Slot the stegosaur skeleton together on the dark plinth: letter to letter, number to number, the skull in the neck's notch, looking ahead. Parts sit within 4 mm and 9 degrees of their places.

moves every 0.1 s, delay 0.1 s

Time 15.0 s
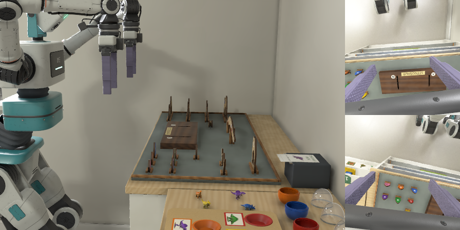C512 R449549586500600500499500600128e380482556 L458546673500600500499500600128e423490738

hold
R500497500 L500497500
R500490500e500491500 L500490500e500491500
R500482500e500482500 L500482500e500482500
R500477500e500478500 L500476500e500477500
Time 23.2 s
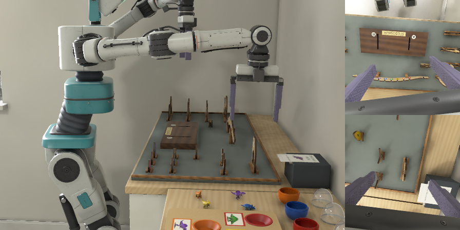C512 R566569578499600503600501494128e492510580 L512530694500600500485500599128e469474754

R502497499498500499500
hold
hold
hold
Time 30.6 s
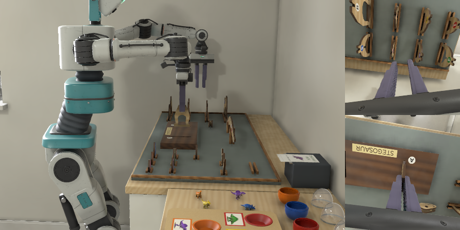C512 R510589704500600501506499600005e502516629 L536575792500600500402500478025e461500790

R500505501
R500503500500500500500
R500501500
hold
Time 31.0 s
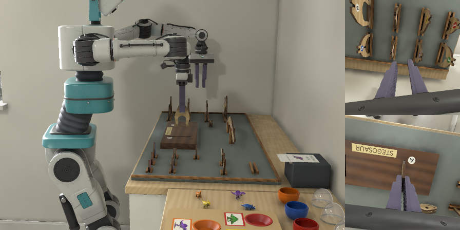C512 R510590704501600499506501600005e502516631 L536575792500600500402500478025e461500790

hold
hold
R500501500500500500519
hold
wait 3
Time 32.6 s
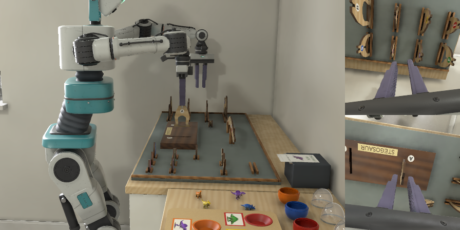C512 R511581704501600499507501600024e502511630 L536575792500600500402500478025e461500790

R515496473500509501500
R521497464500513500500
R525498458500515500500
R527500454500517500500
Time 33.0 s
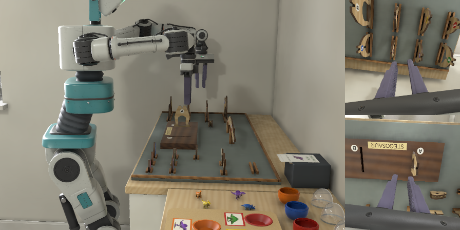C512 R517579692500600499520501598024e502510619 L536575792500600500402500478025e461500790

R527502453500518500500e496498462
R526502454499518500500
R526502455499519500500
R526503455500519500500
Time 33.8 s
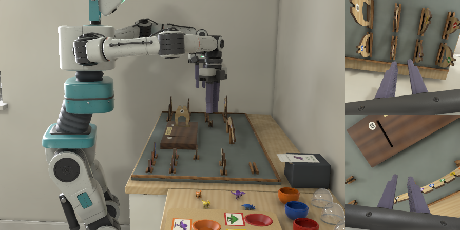C512 R540580653500600500569500573024e498511591 L536575792500600500402500478025e461500790

R526506456500519500500
R526507455499519500500
R527508454499518500500
R527509454500517499500
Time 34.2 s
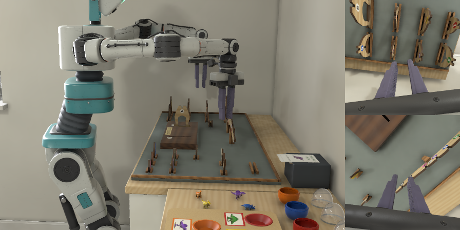C512 R551583633499600500587501550024e495513584 L536575792500600500402500478025e461500790

R526510457500516499500
R522511462500514499500
R518511470499510499500
R512511480499506499500
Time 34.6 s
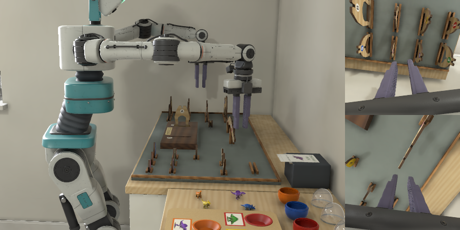C512 R562587615499600500596500527024e495516583 L536575792500600500402500478025e461500790

R507510489500503500500
R504506495
hold
hold
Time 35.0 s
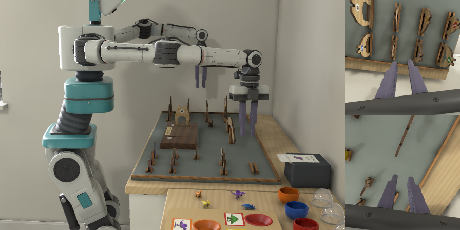C512 R566591608499600500598500521024e495519585 L536575792500600500402500478025e461500790

hold
B500500499
B500500490
B500500473
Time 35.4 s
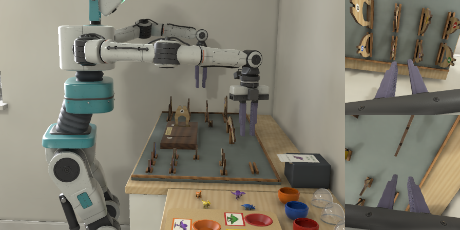C512 R566591608500600500598500521024e495519584 L536575792500600500402500479025e461500790

R499500498 L501499498 B500500456
B500500444
L501500498 B500500438
R500500500 B500500440
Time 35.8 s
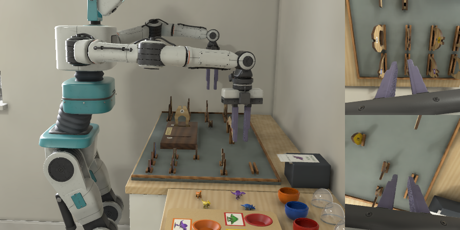C512 R555591585500600500600500507024e484518574 L551574772500600500400500493025e475500782

B500500449
B500500464
R500500502 L500500502 B500500482
R501500502499500500500 L500500503
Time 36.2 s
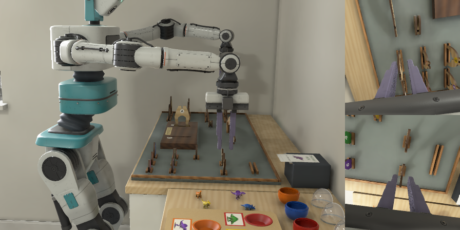C512 R541591565500600501600500494024e467518563 L563575750500600501400500507025e491500769

R501500502 L499500503
hold
hold
hold
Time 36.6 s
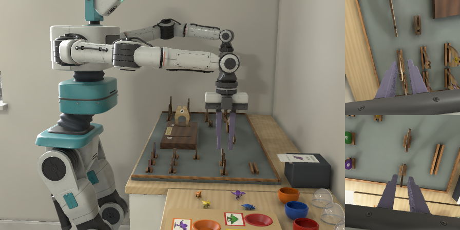C512 R541591566500600500600500494024e466518562 L563575751500600500400500506025e491500770

hold
L502501505
L504503511
L506509516
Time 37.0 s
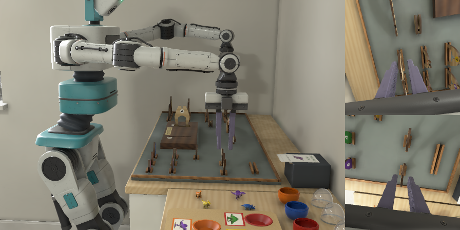C512 R541591566500600500600500494024e466518562 L564575753500600500400500506025e491501769

L507516519
L506522517
L504525512
L503521506
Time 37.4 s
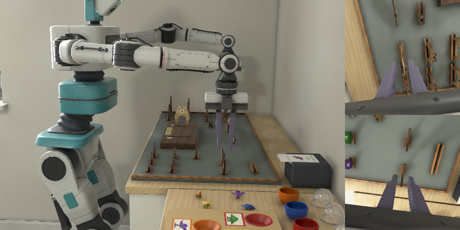C512 R541591566500600500600500494024e466518562 L566582759500600500400500507025e492505769

L501514502
L501507500500500499500
hold
hold
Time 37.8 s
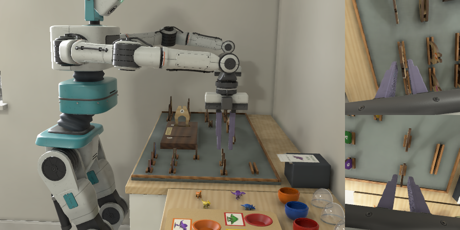C512 R541591566500600500600500494024e466518562 L567588760500600500400500507025e493509769

L500500500500500500475
hold
hold
hold
hold
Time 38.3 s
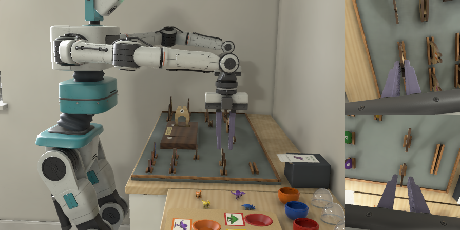C512 R541591566500600500600500493024e466518562 L567588760500600500400500507006e493509769

hold
L500499500
R500498500 L500493500
R500496501 L499487499
R500500501 L497480493500496500500
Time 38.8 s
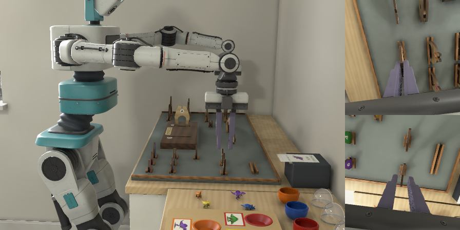C512 R541591566500600500600500494024e466518562 L567586760500600500400500507006e493508769

R500506500 L496475485499492501500e498484497
R500511500 L492475472499488501500e498480496
R500512500 L488479460499485502500
R500507500 L485485454499482502500
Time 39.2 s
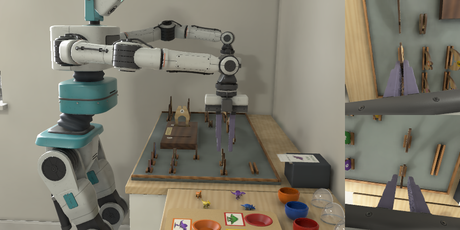C512 R541594566500600500600500494024e466519563 L564576751500600499400500492006e492502769

L484491453498481502500
L483494455498481501500e501488493
L483496456498481501500e500488492
L482498457498481502500e501490491
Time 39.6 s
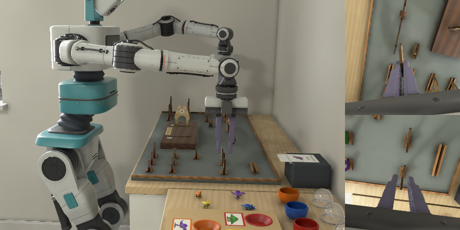C512 R541595566500600500600500494024e466520563 L557572731498600497406497465006e491496766

L481499459498481502500
L479500460499482502500
L479501462499482502500e499488489
L481501468498485501500e495471479
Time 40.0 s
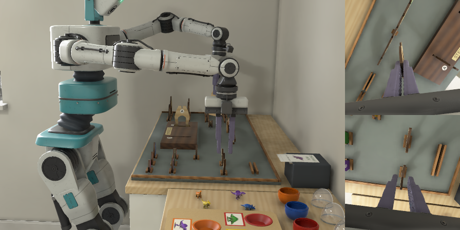C512 R541595566500600500600500494024e466520563 L548572713497600494420494441006e492492763

L485501476499489501500e490459469
L489499483499490501500e490463466
L493500489499493501500e493478477
L498500495
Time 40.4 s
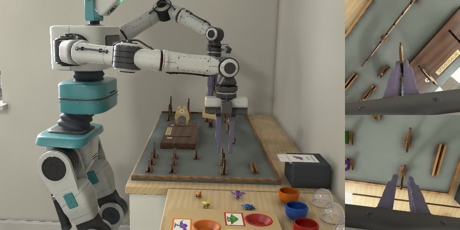C512 R541595566500600500600500493024e466520563 L542572703496600492431492428006e489478751

hold
L500500500
hold
L499499500499501499500
L499495498497502497500
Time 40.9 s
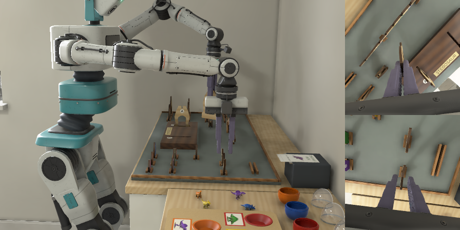C512 R541595566500600500600500494024e466520563 L542572703496600492432491427006e488476748

L500490497495504494500e492496517
R500500500 L500486496493507491500e489497528
L499484494491509489500e487500535
L498484493490509488500e485501535
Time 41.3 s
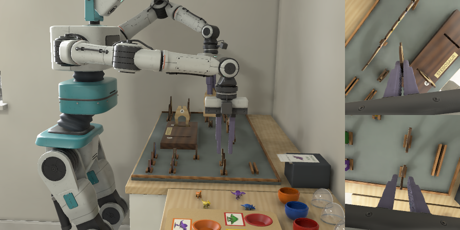C512 R541595566500600500600500493024e466520563 L542569702504599485427493432006e485475756

L498485493490509488500e484502532
L499485492490510488500
L498487493490510488500
L498488493490509487500
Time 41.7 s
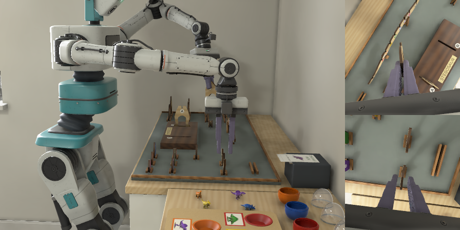C512 R541595566500600500600500494024e466520563 L541561698520592467416499446006e476476773

L498489493490509487500
L497490493490510488500
L497491492490510488500e490522527
L497493492490509488500e492530528
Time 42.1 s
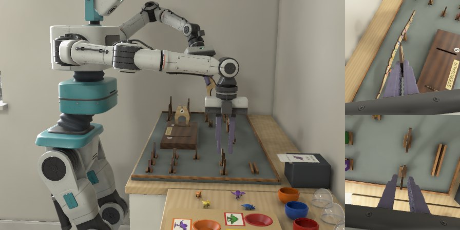C512 R541595566500600500600500494024e466520563 L540557695530582452410508457006e472480782

L497494493490509488500e492535527
L497495494490510488500
L497496495492509489500
L498497497495504494500
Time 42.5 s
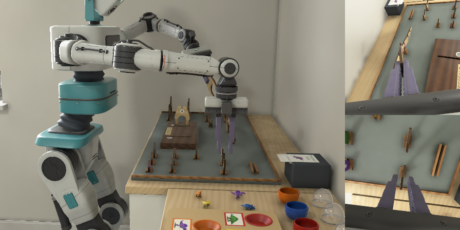C512 R541595566500600500600500494024e466520563 L539554692536568436407519468006e468493793

hold
L500501500500500500500
hold
L500501500503504496500
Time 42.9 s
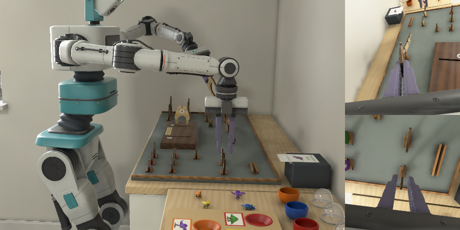C512 R541595566500600500600500493024e466520563 L538553691538563432407523471006e467496795

L500500499510517482500e502510502
L500500500517529470500
L500500501519533465500
L503496499516528466500
